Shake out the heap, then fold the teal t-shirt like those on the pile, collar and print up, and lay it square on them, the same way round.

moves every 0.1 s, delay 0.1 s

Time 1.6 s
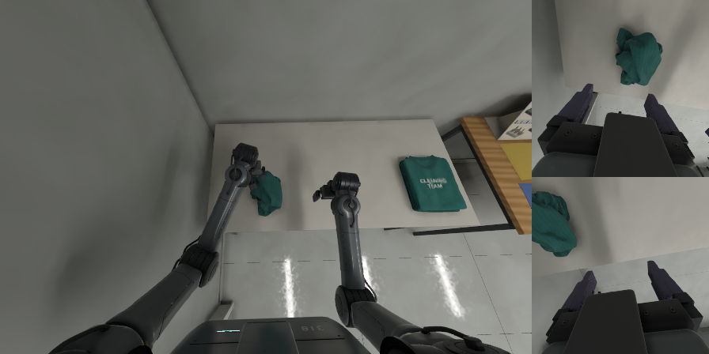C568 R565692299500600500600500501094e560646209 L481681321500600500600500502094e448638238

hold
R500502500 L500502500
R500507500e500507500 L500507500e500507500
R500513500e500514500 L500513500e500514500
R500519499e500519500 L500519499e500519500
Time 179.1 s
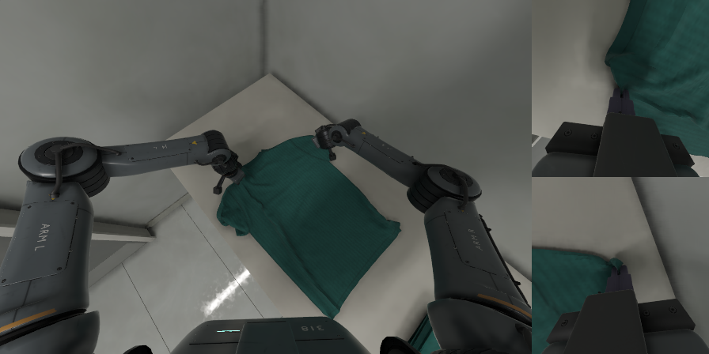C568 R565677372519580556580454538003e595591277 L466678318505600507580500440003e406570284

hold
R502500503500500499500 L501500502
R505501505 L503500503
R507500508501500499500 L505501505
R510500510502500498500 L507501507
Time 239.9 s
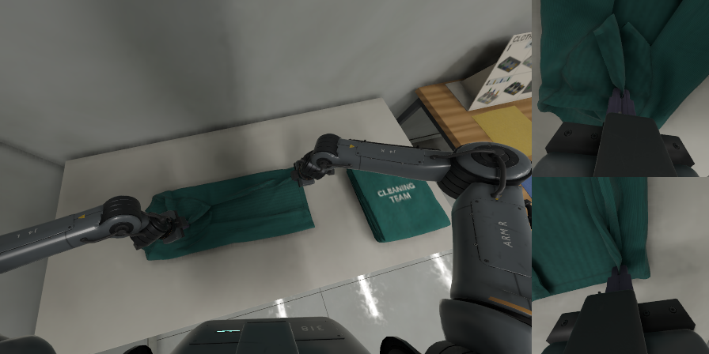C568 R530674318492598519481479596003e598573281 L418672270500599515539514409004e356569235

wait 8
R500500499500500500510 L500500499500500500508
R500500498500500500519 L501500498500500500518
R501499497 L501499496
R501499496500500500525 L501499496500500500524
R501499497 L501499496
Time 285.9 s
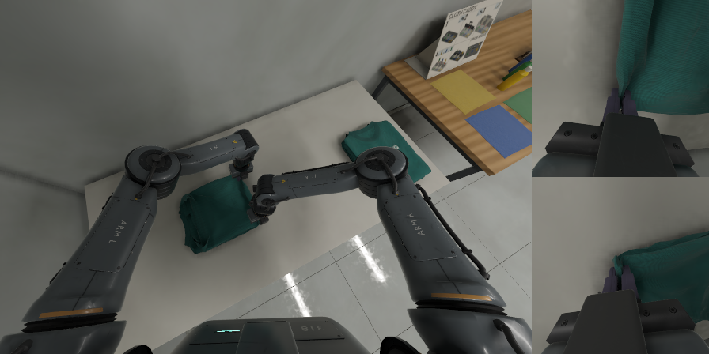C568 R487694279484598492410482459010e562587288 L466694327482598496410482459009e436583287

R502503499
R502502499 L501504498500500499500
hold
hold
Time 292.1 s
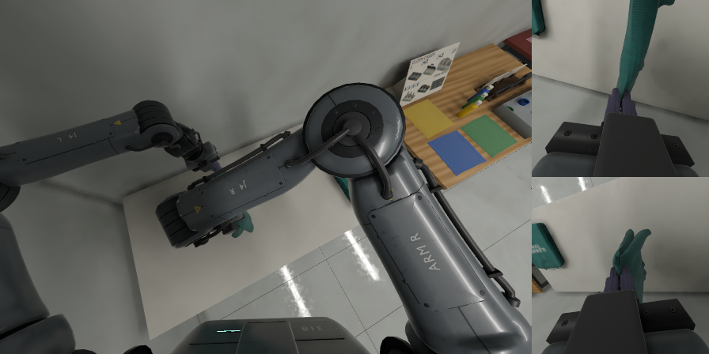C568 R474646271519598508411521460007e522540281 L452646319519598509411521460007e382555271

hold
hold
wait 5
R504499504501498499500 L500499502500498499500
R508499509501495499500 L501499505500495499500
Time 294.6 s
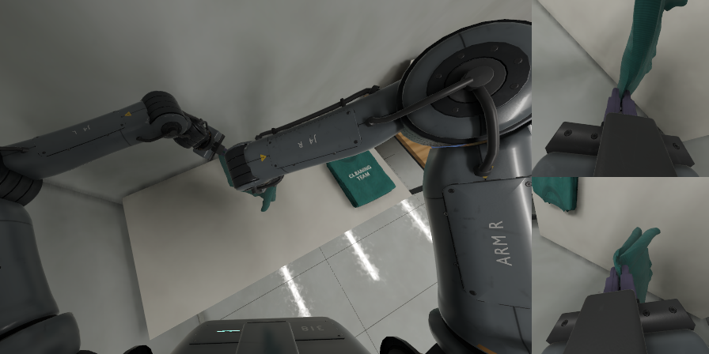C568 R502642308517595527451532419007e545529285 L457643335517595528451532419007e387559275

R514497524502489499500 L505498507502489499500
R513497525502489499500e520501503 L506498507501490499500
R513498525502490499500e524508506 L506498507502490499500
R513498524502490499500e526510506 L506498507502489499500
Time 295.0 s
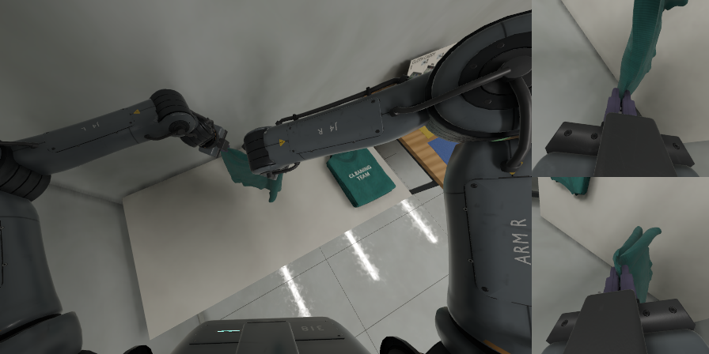C568 R508642318513594532465535413007e552527285 L459642338513594532465535413007e390558277

R512498524502489499500e526509504 L507498507502489500500
R512498525502489500500e526511503 L507498508502489500500
R512498525502490500500e526512503 L508497507502490499500
R512497525503490500500e522508501 L508497507502490499500
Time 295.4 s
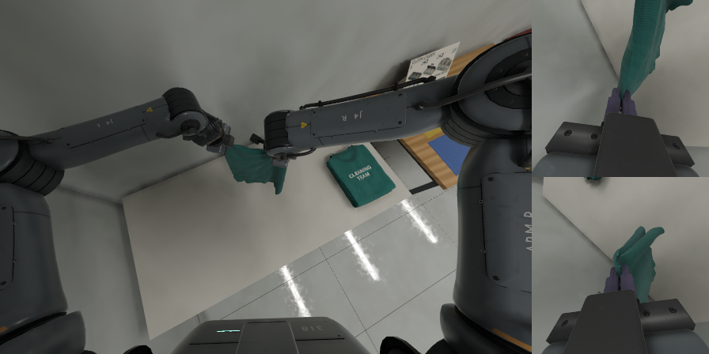C568 R514641329509593537479538410007e563532287 L462641341508593537479538410007e395558280

R511498525503489500500e520507500 L508498506502489500500
R511498524502489499500e520510500 L509499506502489500500
R510498523502491500500 L509498506502491500500
R508498521502492500500 L507498505502492500500
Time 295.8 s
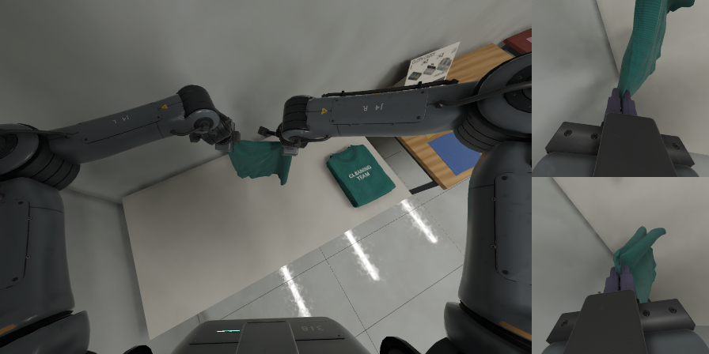C568 R519640340503591541493541409007e573536287 L466640344503591541494541409007e401559283

R506498516501493500500 L506499504501493500500
R504499510501495500500e508505500 L503499503501495500500
R502499505e505506501 L502499501
R500500501
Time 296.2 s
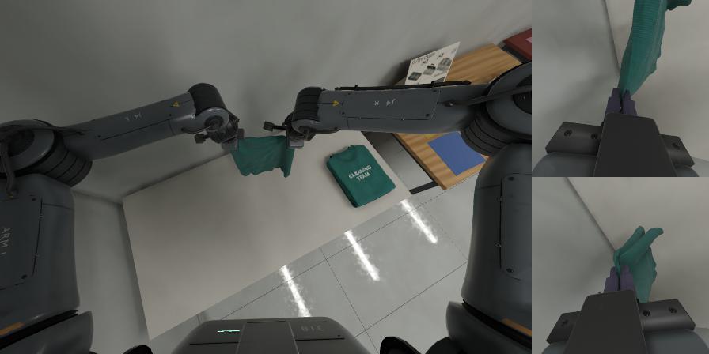C568 R521640346500591542501542409007e577538287 L469640345499591542502542409007e405559285

hold
hold
hold
hold
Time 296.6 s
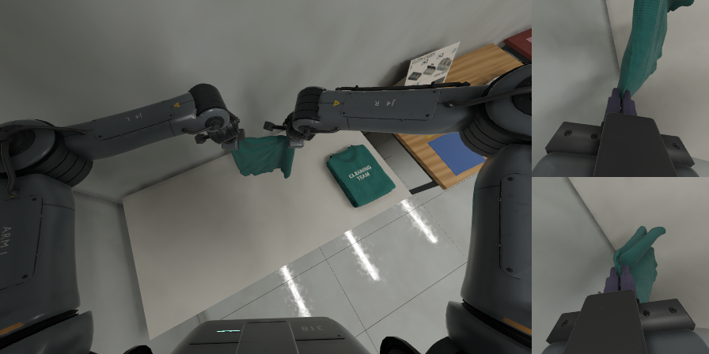C568 R521640346500590543501543410007e578539287 L469640345499591542501542409007e406559285

hold
hold
hold
hold
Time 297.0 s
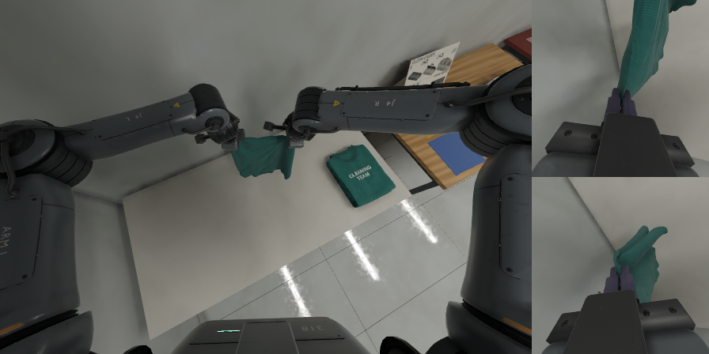C568 R521640346500590543501543410007e578539287 L469640345499591542501542409007e406559285

hold
hold
hold
hold
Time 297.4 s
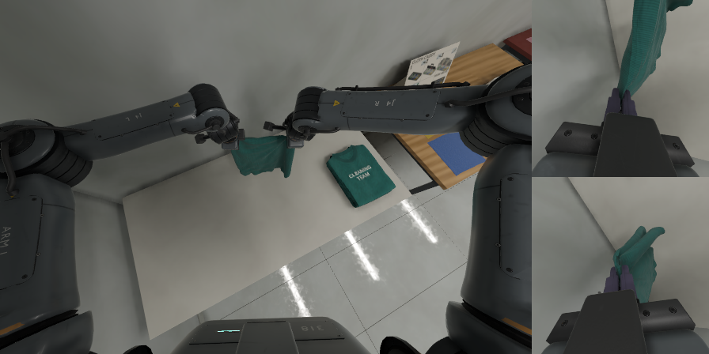C568 R521640346500590543501543410007e578539287 L469640345499591542501542409007e406559285

hold
hold
hold
hold
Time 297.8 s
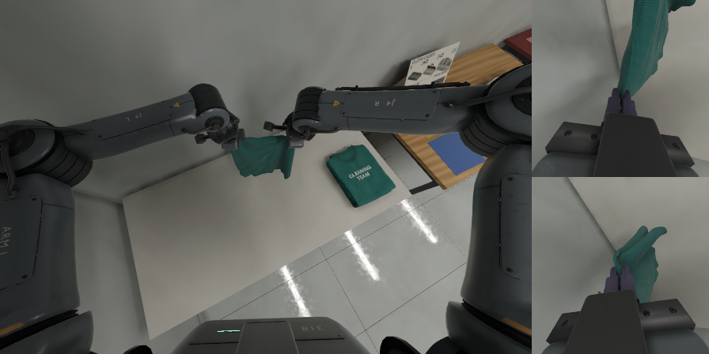C568 R521640346500590543501543410007e578539287 L469640345499591542501542409007e406559285

hold
B500499500
B500495502
B500489504
B501482505
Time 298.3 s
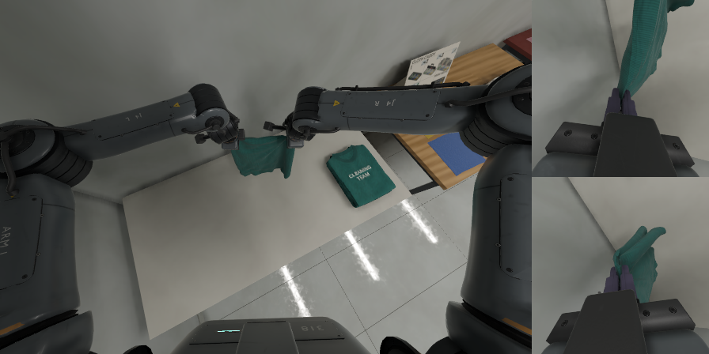C568 R521640346500590543501543410007e578539287 L469640345499591542501542409007e406559285

B501477507
B501471509
B502466510
B502461511
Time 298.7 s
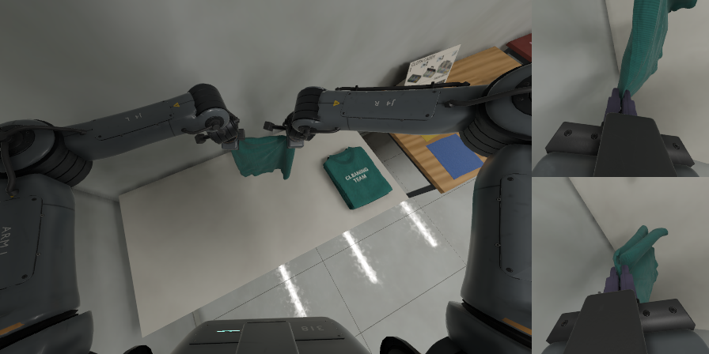C568 R521640346500590543501543410007e578539287 L469640345499591542501542409007e406559285

B502456513
B502451515
B503447516
B503444517
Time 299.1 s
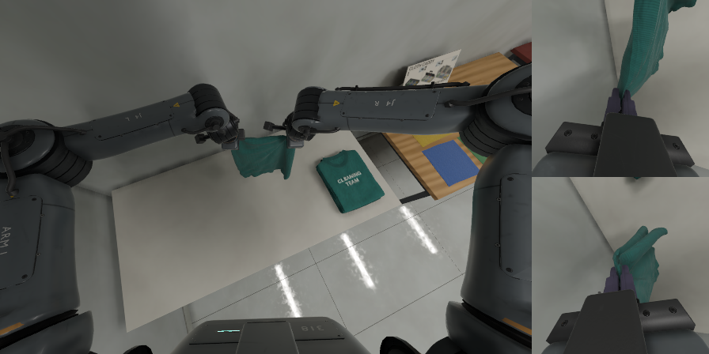C568 R521640346500590543501543410007e578539287 L469640345499591542501542409007e406559285

B503441518
B504437520
B504434520
B504432521
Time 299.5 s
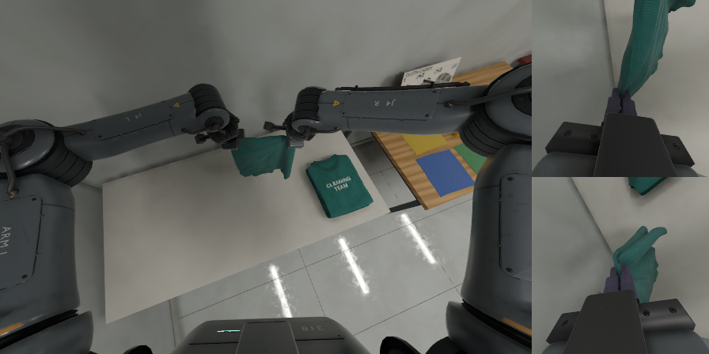C568 R521640346500590543501543410007e578539287 L469640345499591542501542409007e406559285

L500500500 B504430521
B504428522
B504427522
B504427522
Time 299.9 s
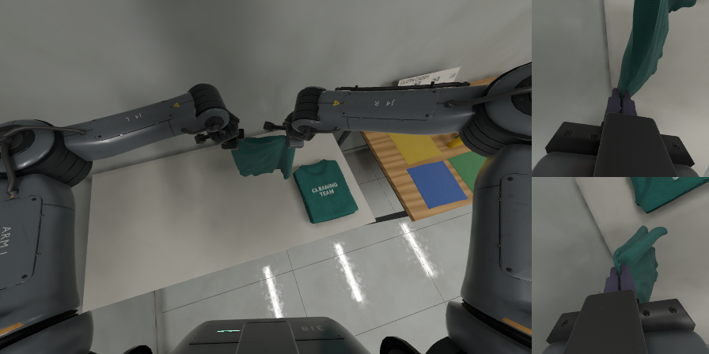C568 R521640346500590543501543410007e578539287 L469640345499591542501543409007e406559285

B504428522
B504428522
B504429522
B504431521
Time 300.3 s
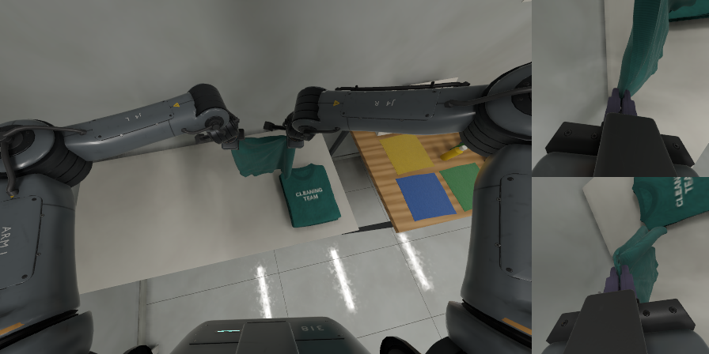C568 R521640346500590543501543410007e578539287 L469640345499591542501542409007e406559285

B504433520
B504435520
B504438519
B503441518
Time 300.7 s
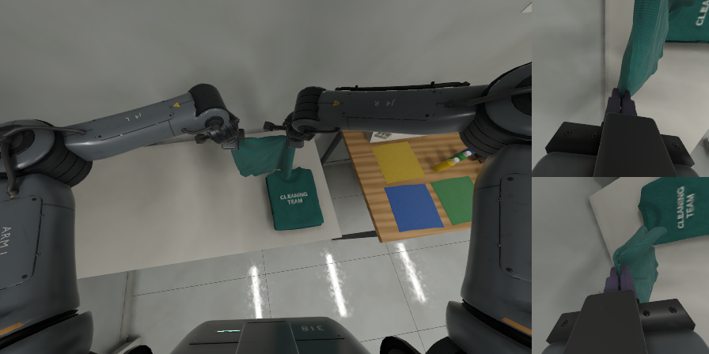C568 R521640346500590543501543410007e577539287 L469640345499591542501542409007e405559285

B503444517
B503449515
B502454514
B502458513
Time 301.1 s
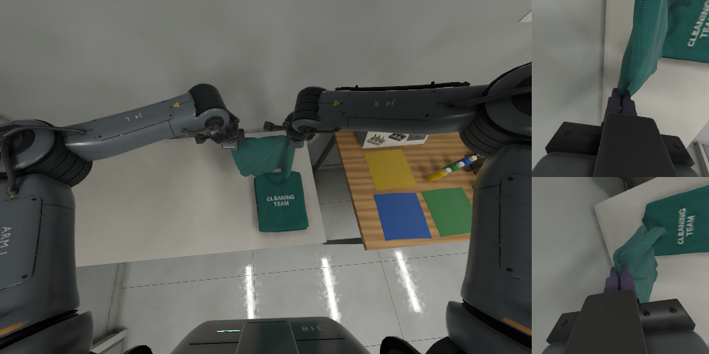C568 R521640346500590543501543410007e577539287 L469640345500591542501542409007e405559285

B502462511
B501468510
B501474508
B501479506
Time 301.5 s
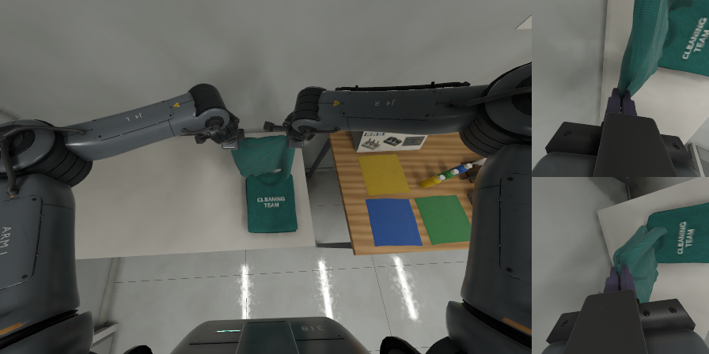C568 R521640346500590543501543410007e577539287 L469640345499591543501543410007e405559284

B501485505
B500491503
hold
hold
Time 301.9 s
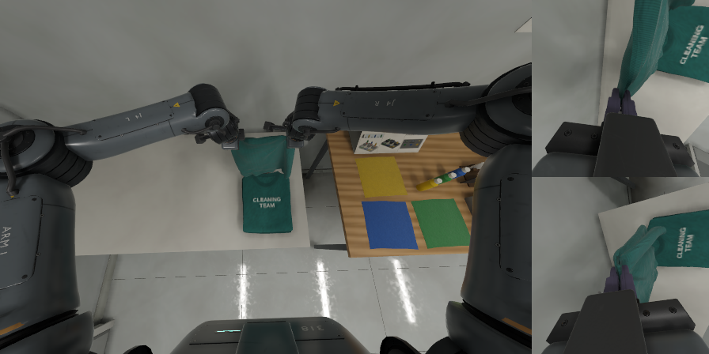C568 R521640346500590543501543410007e578539287 L469640345499591542501542409007e406559285

hold
hold
hold
hold
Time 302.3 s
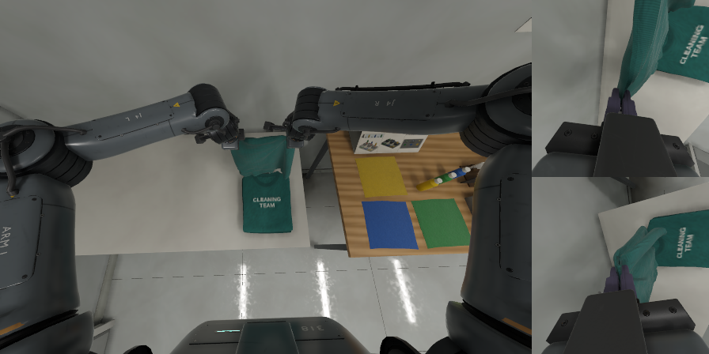C568 R521640346500590543501543410007e578539287 L469640345499591542501542409007e406559285

hold
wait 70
R502502504 L502502504
R504504508 L503504508
R507507513 L505507512
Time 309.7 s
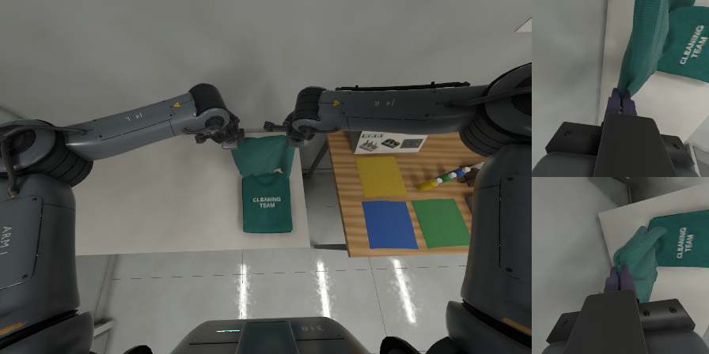C568 R521640347500590543501543410007e578539287 L469640346499591542501542409007e406559285

R508510516500499500500e504513502 L506509515500499500500
R507513516e505519503 L506512515
R505515514500499500500e503519503 L505515514
R503518511e498515503 L502518511
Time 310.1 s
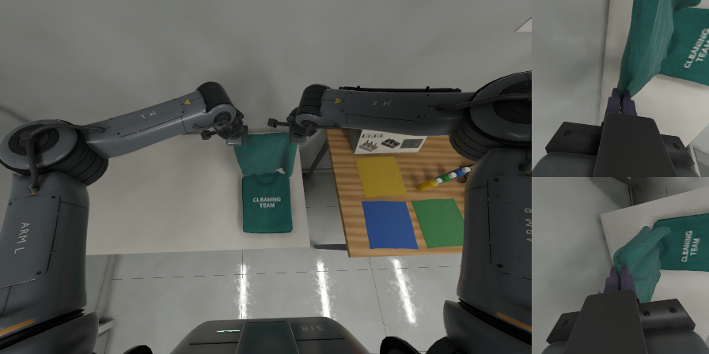C568 R524644353499591542502542409007e579545288 L471644352499591542502542409007e411562286

R501520509 L501519509
R500521507 L499520507
R500521505 L499521504
R500521501501500500500 L500521501
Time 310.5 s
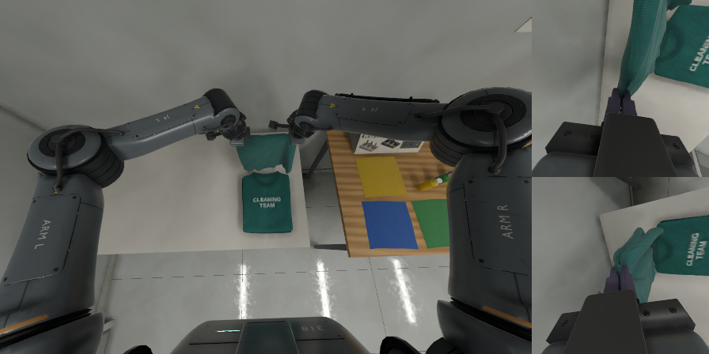C568 R525653357499591542502542409007e577551290 L472653356499591542502542409007e415566287

R500520497502500500500 L501521497502499500500
R501519492502500500500 L500519492
R500517488502500500500 L500518487502500500500
R500516485502499500500e508512500 L500516486502500500500
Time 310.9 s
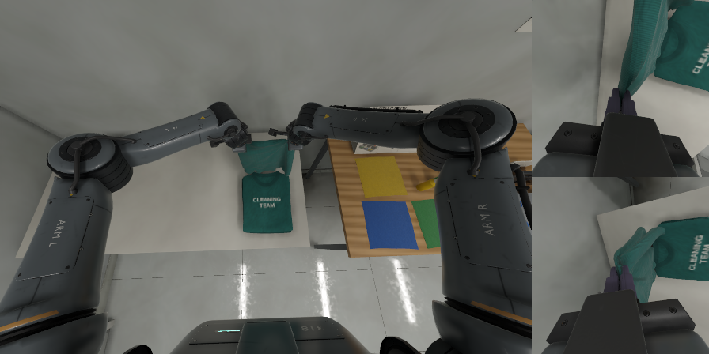C568 R525662356499590544502544410007e576557290 L472662355498590544502544410007e416572287

R501516484502499500500e513516498 L501515485502500499500
R501515485502500500500 L501515485502500499500
R500515486502500500500 L500516485503500500500
R500516485503500500500 L501516485e497506498
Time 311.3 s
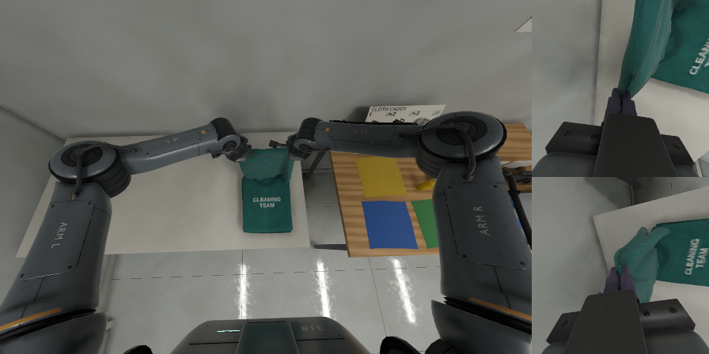C568 R525669350499588547502547412007e579563289 L472669348499589546502546411007e412576285

R501516485503500500500 L501515485502500500500
R500516486503500500500 L500515485503499500500
R501516485e507515497 L500516485503499500500
R501515485502499500500e511519495 L500516485502500500500
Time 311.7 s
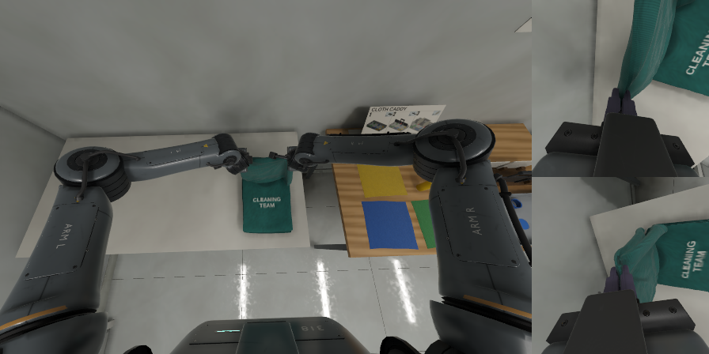C568 R525676343499586550502550414007e581567289 L472676342499587550502550413007e411579284

R501515485503499500500 L501515485502500500500
R500515484503500500500 L500515485503500500500
R501515484503500500500 L501514485503500500500
R501513486 L501513485502500500500
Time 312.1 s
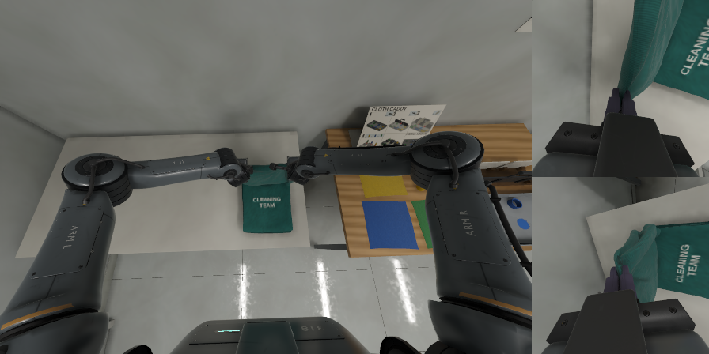C568 R526683336499585553502553415007e583574287 L472683335499585553502553415007e410583283

R501511487502500500500e506512496 L501512487502500500500
R500508490e508515494 L500509491
R500506493501500500500e506512495 L500506493501500499500
L500502497
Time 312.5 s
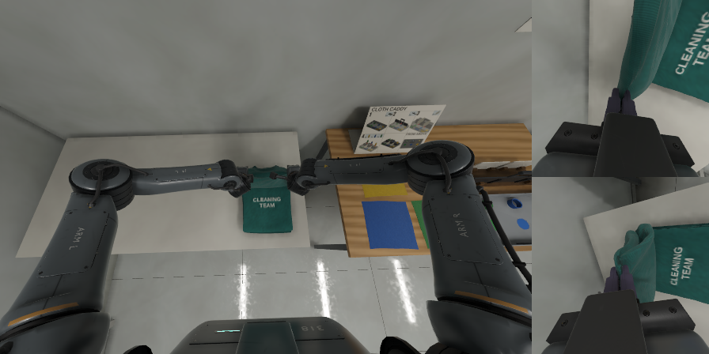C568 R526688330499583555502555417007e585579285 L473688329498583555502555417007e409587282

R500501500
hold
hold
hold
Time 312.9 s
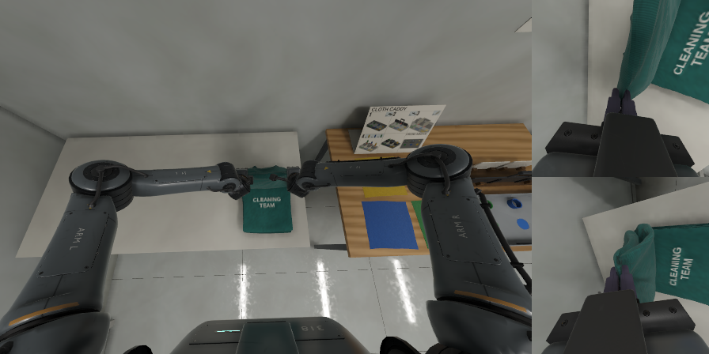C568 R526689330499583556502556417007e586581285 L473689329499583556502556417007e409587281

hold
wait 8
R500503496501500500500 L500503497501499500500
R500506492 L501507492502499500500
R501511487502500500500 L501511487502500500500
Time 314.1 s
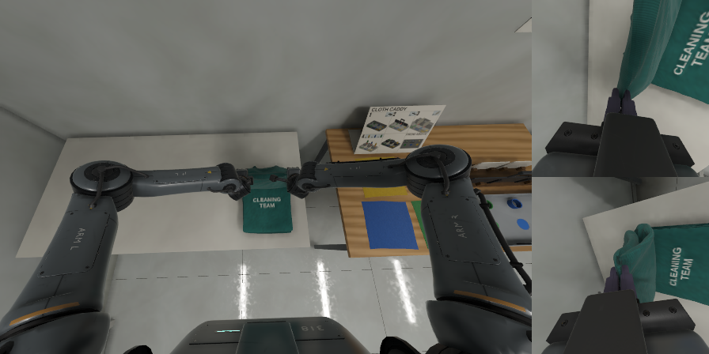C568 R526690329499583556502556418007e586581285 L473690328499583556502556417007e409588281

R500513485503500500500 L500513485503500500500
R500515483503499500500 L500515484503500501500e504507499
R500515484e503514495 L501515484503500500500e506506499
R501514485502500500500e506517492 L501514485503500500500
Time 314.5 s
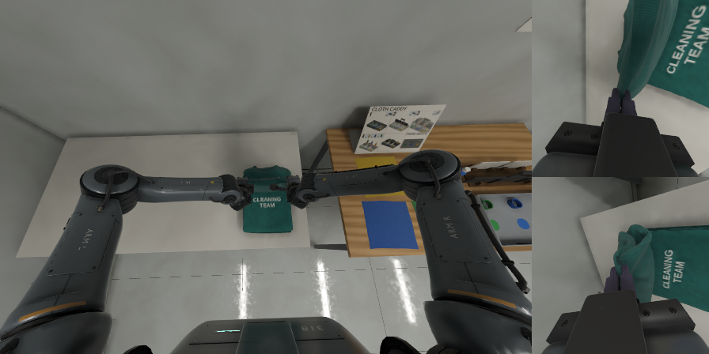C568 R526696322499580559502559420007e586584284 L473696321498580559502559420007e410591280

R501514483503500500500e502514494 L500514483502500500500
R501514483503500500500e498511497 L501514483502500500500
R500514484503500500500e498512496 L501514484503500500500
R500515484503500500500e500514494 L500515484503500500500
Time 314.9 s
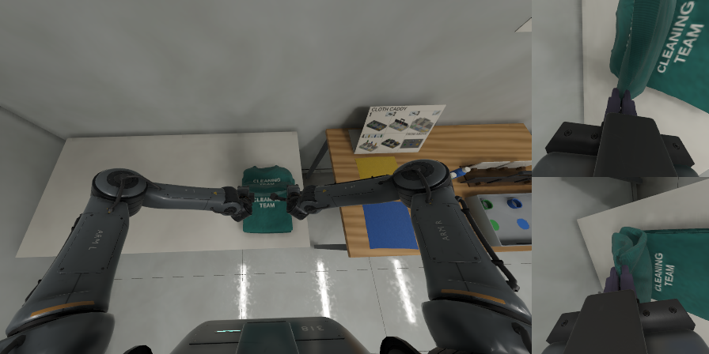C568 R526702315499578562502562422007e586591281 L473702314498578562502562422007e412594279

R501515484503500501500e497511496 L500515484503499500500
R501514484503499500500 L501514485503499500500
R500514485503499500500 L501514485503500500500
R500515485503500500500 L500515484
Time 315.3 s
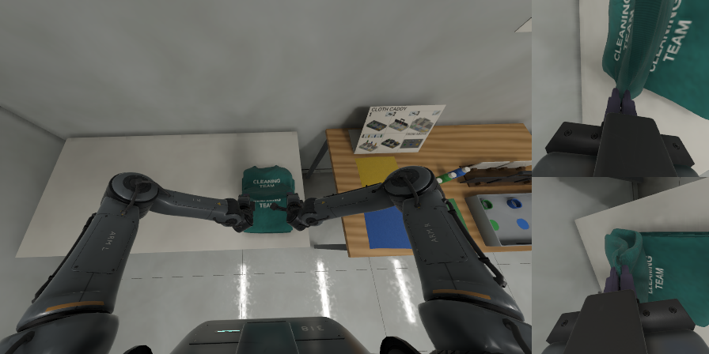C568 R526708308498576565502565424007e585596280 L473708307498576565502566424007e416598279

R500515484 L500515484503500500500
R500514483502500500500 L501514484503500500500
R501514484503500500500 L501514484503500500500
R500515484503500500500 L500515485
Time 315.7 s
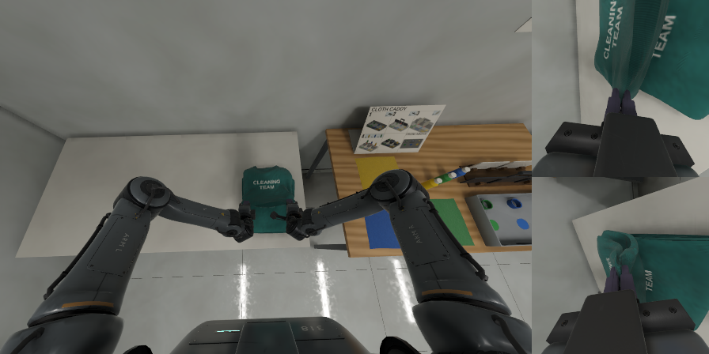C568 R526715301498573568502568427007e579600279 L473715300498573568502568427007e421603277

R500515484502500500500e495518490 L501515484502500500500
R500515484502500500500e504523484 L501515484503500500500
R503515484503500500500e506525481 L501515484503500500500
R501515484e503525480 L500515484502500500500e507516490
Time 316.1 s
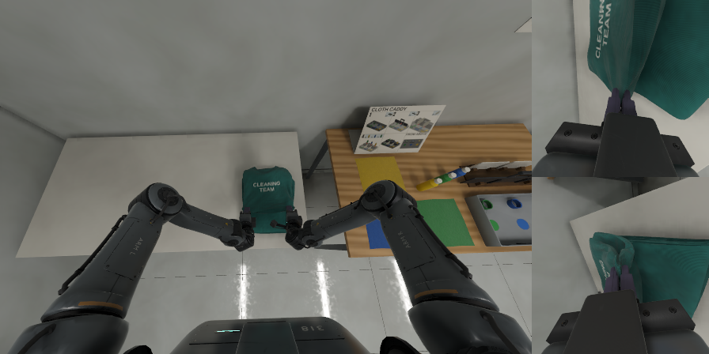C568 R526722294499571570502570429007e576608275 L474722293498570571502571430007e426608275

R500515484503500500500e500524480 L501515484502500500500e497521483
R500515484503500500500e497523480 L500515484503500500500e492526477
R500515483503499501500e496522480 L500515483503500500500e493527475
R501514484503499501500e495520480 L500514484503500500500e497525474
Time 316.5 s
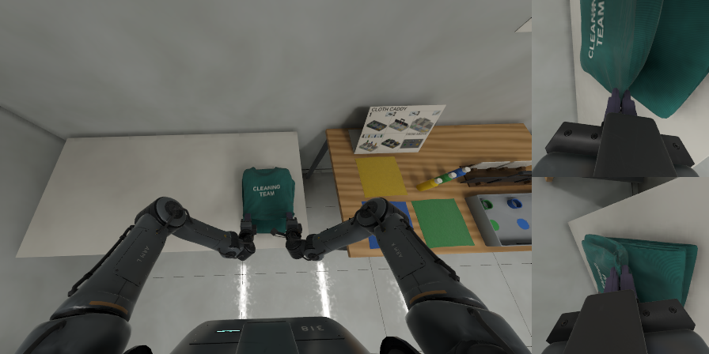C568 R527728287499568573502573432007e577619266 L474728286498568573501573432007e426617268

R501514483502500500500e494519479 L501514484e501523475
R500514484502500500500e494518479 L500514483502500500500e504521476
R500514484502500500500e493517480 L500514483503500500500e506519477
R501513484502500500500e493515481 L501513484e507517478
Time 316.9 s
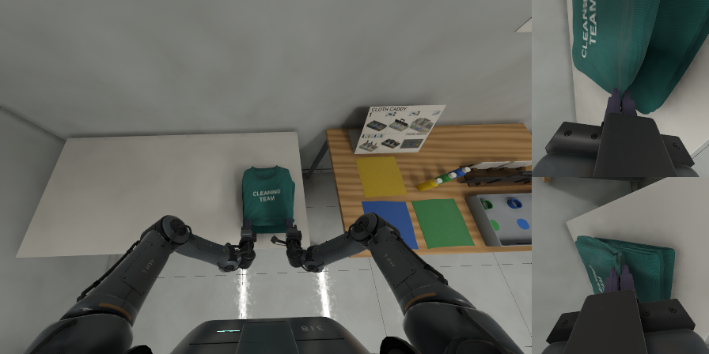C568 R527734280498566575502575434007e575627257 L474735279497566575501575434007e426627257

R501511485502500500500e494512483 L501511486502500500500e506513481
R500509489e495509487 L500508490e505509486
R500506493e497506491 L501506493e503506490
R500503496 L501504495
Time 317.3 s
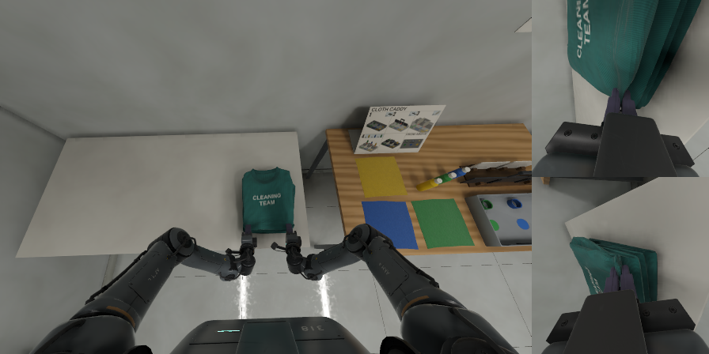C568 R527739275498564577501577436007e572633250 L474739274497564577501577436007e428633249

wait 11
L500502496
hold
hold
hold
hold
hold
hold
hold
hold
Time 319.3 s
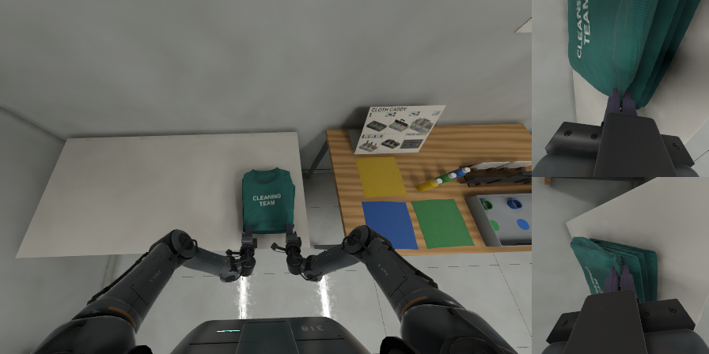C568 R527739275498563577501577437007e571634249 L474739274497563578501578437007e429634247

hold
R500502495 L500502494
R500501493 L499501492498501499500e494501497
R499501490497500500500 L499501489497501499500e491501496
R499501489 L499501488496501499500e491501497
R500501492497499499500 L499501491e492501497
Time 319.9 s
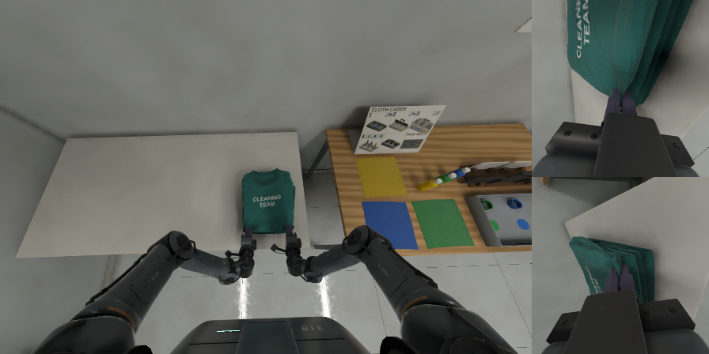C568 R527739273498564576501576436007e571634249 L474739272498564576501577436007e427634246

R499501493 L499501493e494501497
hold
L500502496498500500500
R500502497499500500500
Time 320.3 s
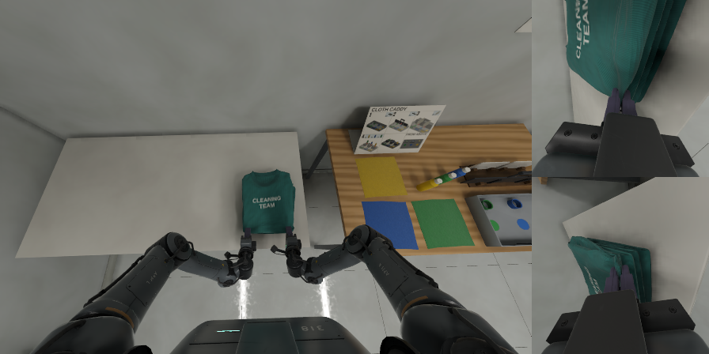C568 R526738272498565576502576435007e572633249 L473738270499565576501576435007e426635245

hold
R500502497499500500507 L499502497498500499510
R500501498498500500500 L499501497498500500507
R500500498498500500515 L499500497499499500515e496500497
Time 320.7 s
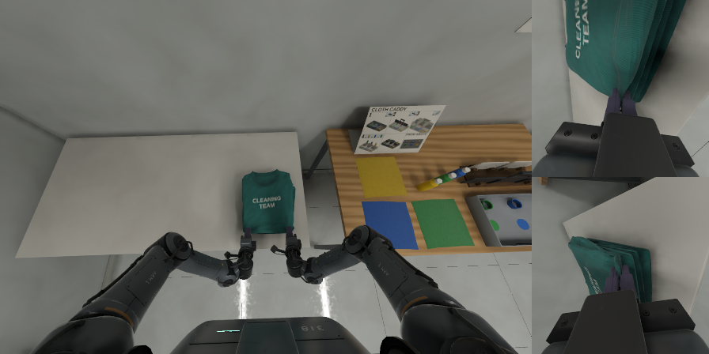C568 R527739272498565576502576435007e572634249 L473739270499566575502575434007e425635245

R500498498 L500499498e496501496
R499498498499500500515 L499498497499500500519e495501497
R500497501 L499497501e495500498
R500497502 L500497502e496500497
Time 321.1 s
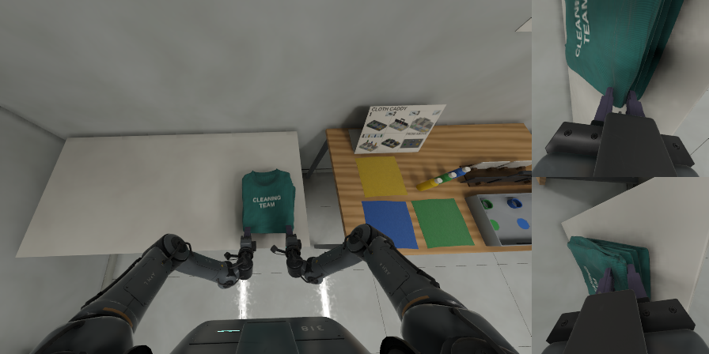C568 R526738271498566575502575434026e572633250 L473738270499566575502575434026e424635244

R500498501 Le497501496
hold
hold
hold
